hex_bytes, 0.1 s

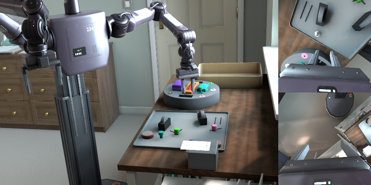R -380 378 1243, 0 100 0, 81 0 59, 110. L 206 638 1801, 0 100 0, -98 0 -19, 38. Base. Camera 778, -3 33 94, 100 9 0

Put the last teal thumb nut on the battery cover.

8008008008008008000008BD8C98028017FE71FA87800800800
